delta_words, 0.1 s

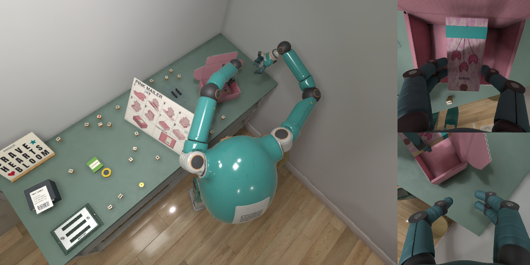R 507 1118 964, -32 94 15, 14 -11 98, 40, tips 0 -29 145, 12 28 147, -12 28 146. L 311 1214 884, -5 99 14, 94 0 33, 59, tips 0 40 145, 12 -36 147, -12 -36 147. Base. Camera 2133, 11 91 40, 99 -12 0

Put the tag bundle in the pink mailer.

R right 0 open 1t500500500i500501500m500500500 L left 2 down 8 away 1 tipaway 0 close 15t500488498i500509499m500510499 B500500500
